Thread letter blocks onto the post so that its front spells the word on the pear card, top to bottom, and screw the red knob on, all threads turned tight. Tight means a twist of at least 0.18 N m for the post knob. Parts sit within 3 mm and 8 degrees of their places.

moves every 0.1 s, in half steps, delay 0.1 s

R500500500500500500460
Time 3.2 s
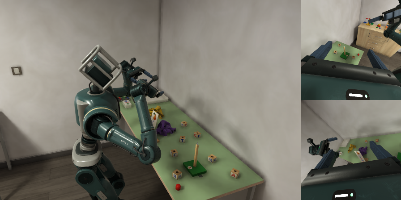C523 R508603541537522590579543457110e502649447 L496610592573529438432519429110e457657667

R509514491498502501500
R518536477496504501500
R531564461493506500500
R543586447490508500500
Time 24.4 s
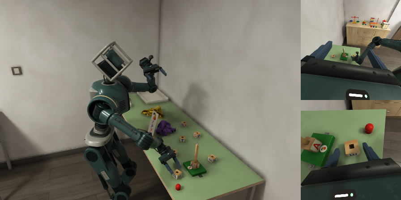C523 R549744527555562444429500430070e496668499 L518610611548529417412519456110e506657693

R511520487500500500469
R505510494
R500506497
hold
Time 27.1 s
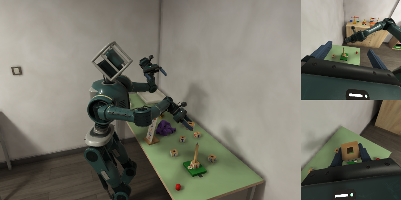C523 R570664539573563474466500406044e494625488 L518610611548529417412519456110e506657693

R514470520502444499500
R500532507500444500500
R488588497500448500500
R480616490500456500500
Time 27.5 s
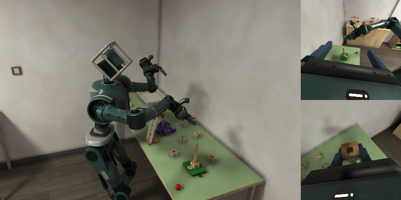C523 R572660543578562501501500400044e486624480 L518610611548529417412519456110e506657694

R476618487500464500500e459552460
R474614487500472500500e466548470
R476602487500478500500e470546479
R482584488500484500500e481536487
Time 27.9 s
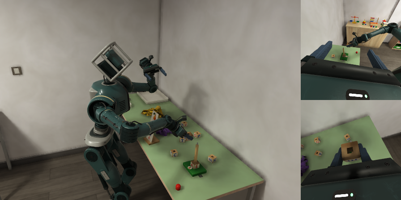C523 R567688540574562524531500405044e478637471 L518610611548529417412519456110e507657693

R486564490500488500500e487526492
R492534496e496510498
Re501504502
hold
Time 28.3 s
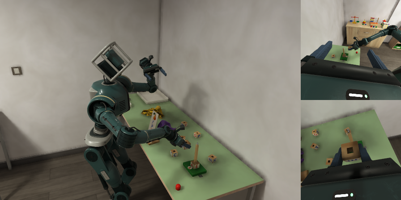C523 R564699538573562530538500407044e475643469 L518610611548529417412519456110e506657693

hold
R520488508
R540476515
R559468524501498502500
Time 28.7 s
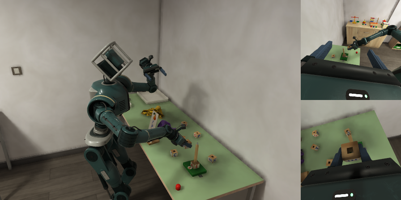C523 R567697539573562530538500407044e476642470 L518610610548529417412519456110e506657693

R570472529
R569486527e550484546
R559504524e542492541
R535520514
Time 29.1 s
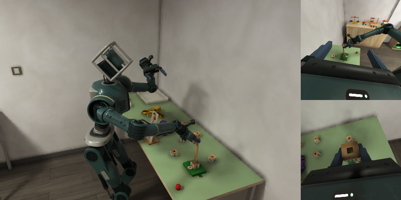C523 R581693545572563531539501408044e487638478 L518610611548529417412519456110e506657693

R513530505
R503536500
R500538500
R500544500
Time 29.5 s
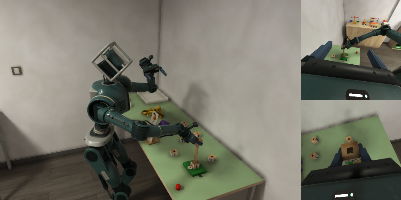C523 R585700547572563530538501408044e491641483 L518610611548529417412519456110e506657693

R498554501
R500572500e504544512
R500588500e502556516
R500594500e498566518
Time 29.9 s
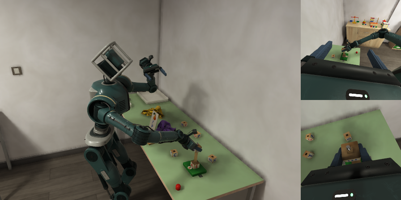C523 R585714546572562531538501408044e491649484 L518610611548529417412519456110e506657693

R500592500e498564521
R497576500e500548520
R497554500
R500536500
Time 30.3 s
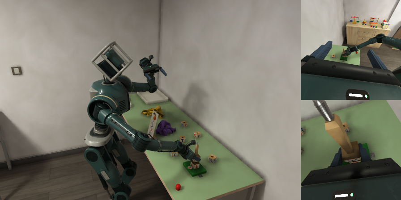C523 R585732547572562531539501408044e491662489 L518610611548529417412519456110e506657693

R500522500500500500526
R500510500
hold
hold
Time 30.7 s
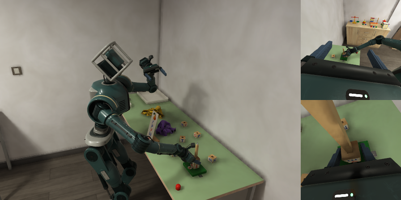C523 R585736547572562531539501408062e491666491 L518610611548529417412519456110e506657693

hold
hold
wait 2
R476488490 L522518517501484502460
R446478482 L546538536505468504500
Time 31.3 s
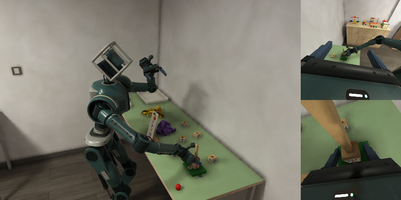C523 R585736547572562531539501408070e491666491 L518610611548529417412519456110e506657693

R414474480500502500500e431512434 L563556554506454505500
R395476484 L572568564506446508500
R405484494500502500500e426522452 L562562559503452508500
R423496506e437534474 L549550548503462508500
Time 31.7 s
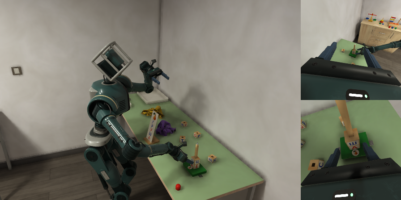C523 R568731543572562530538501407070e478668478 L531621621570534437430518431080e497662701

R435502512e433556489 L545544542502466506500
R438498503500502500500e420564495 L547548545502464506500
R447480474e429522479 L559568559500454510500
R467464450500498500500 L569584573498444511500
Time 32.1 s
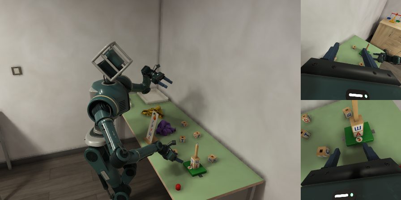C523 R552730544573562529536501407070e462678474 L541632632583539459450516415070e491665705

R498466450500496500500 L570594578497442512500
R520474459 L569600579497442512500
R517488478500498500500 L565602577495444511500
L559602573493448510500
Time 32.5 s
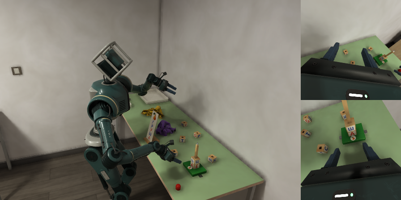C523 R550723534572562530538501407070e456672467 L556652648589546495489512401070e485672706

R502500499 L552602566491454509500
L546598558493460507500e494486512
L540594550493464505500e506434535
L535586549494468502500e514414537
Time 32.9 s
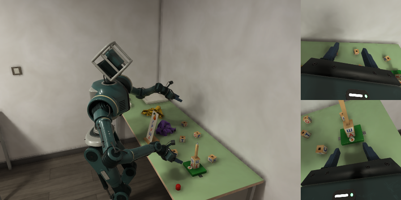C523 R551722533572562531538501408070e456671467 L567674663582552523523507403070e482676706

L528588546493472505500e519424523
L524588544493476505500e523438511
L522590541494480502500e526448501
L519592540494482502500e529460492
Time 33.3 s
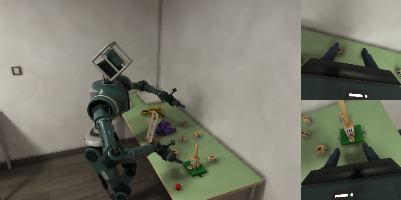C523 R551723533572562531538501408070e456671467 L574693674575555538544504410070e486660711

L515598538495484503500e532464487
L512604538497488502500e540474477
L507606537497490502500e542474473
L503606535e549476462
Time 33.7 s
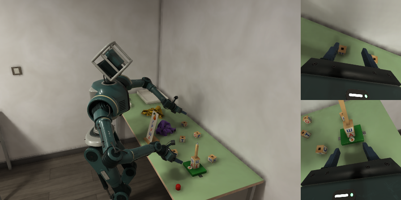C523 R551723533572562531538501408070e456671467 L578714683569556545554501416070e493652708

L499594530500498503500e549478458
R500500500 L497576524e546486455
L496548515e530490469
Le514496485
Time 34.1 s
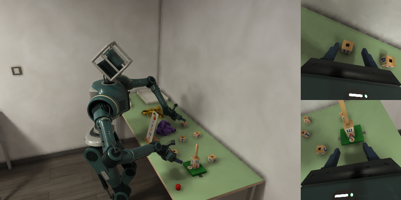C523 R551722533572562530538501408070e456671467 L578734689568557546556500417070e504648699

hold
L497502500
hold
hold
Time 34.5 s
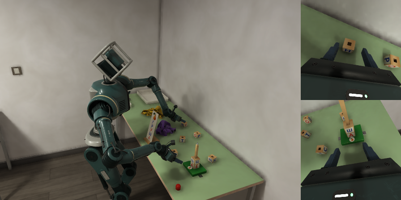C523 R551722533572562531538501408070e456671467 L578736690568557546556500417070e506647697

R499482481500510500500 L497474500e484496519
R501464460500520500500 L495444496e465488540
R499442440500530497500 L492412496e460478543
R499428422500540497500 L491392494e459464542
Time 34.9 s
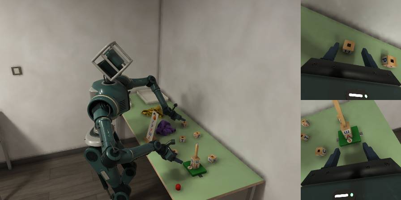C523 R551719529574562525531501405070e455669466 L577730690567558546556500417070e502646701

R501420411499544498500 L490382493e461456538
R498418408499546498500e489482491 L484390492e463460531
R497418409500546497500e487470485 L483416490e471472521
R497418409500546497500e492462486 L486442490e480482514
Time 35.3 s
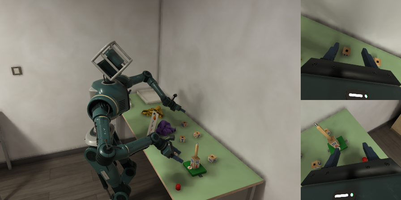C523 R551702510579561500500501400070e449663462 L575706688567558546556500417070e493637710

R498418411498544497500 L491470494
R496428419499540498500
R495442435499532498500 L500502500502500499500
R496460456499522498500
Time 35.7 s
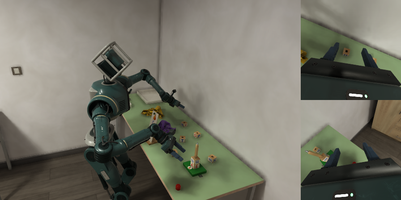C523 R550685491576560474468501405070e448656460 L572698686567558546556500417070e490635711

R499480478500512500500
hold
hold
hold
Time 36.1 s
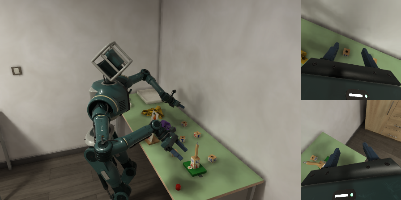C523 R549679485573559467458501409070e449655459 L572699686568557546556500417070e490635711

hold
R500500500
B500500502
B500500507
B500501515
B499502523
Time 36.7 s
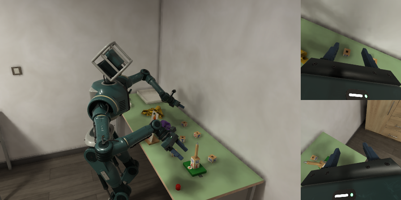C523 R550679486574559467459501409070e450655460 L572699688567557547557500418070e489635712

B499502531
B499502539
B498503545
B498504552
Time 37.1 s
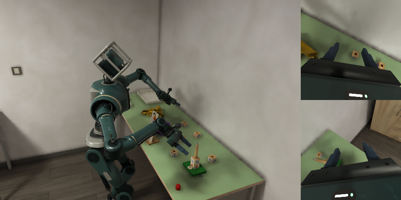C523 R559679499576559474467501406070e462655463 L562699701563557553564500423070e478635718

B498504558
B498504563
B498504568
B498505572
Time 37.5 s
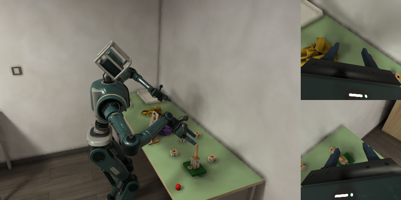C523 R573679525579559488484501401070e483655473 L540699725553557563576500436070e454635727

B497505576
B497505579
B497505581
B497505581
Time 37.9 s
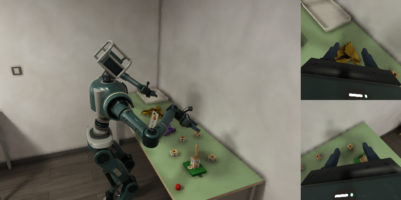C523 R583679562580559506507501400070e507655491 L506699750537557573589500455070e422635731

B497505583
B497505582
B497506581
B498506580
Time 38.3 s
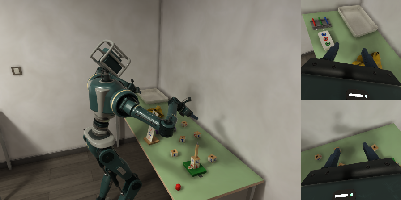C523 R585679604576559526532501405070e529655516 L463699766518557580598500478070e386635728

B498505576
B497504573
B497504569
B498504565
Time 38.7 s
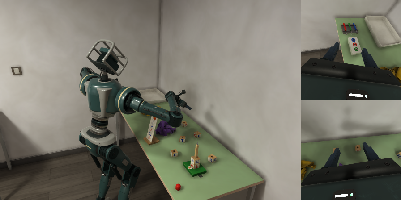C523 R576679643568559543553501415070e543655545 L420699773498557582600500502070e355635717

B498504559
B498504553
B499503546
B499502539
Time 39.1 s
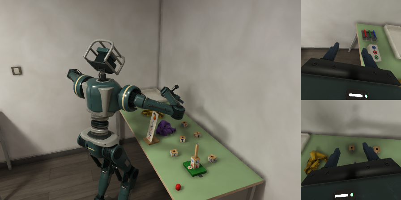C523 R563679672559559555568501426070e549655568 L387699770483557580598500520070e332635703

B499502532
B499502525
B500501517
B500501509
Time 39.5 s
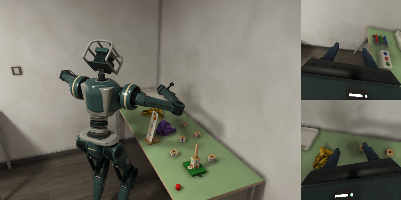C523 R554679686553559560575501434070e550655582 L368699766475557578595500530070e321635694

hold
hold
hold
hold
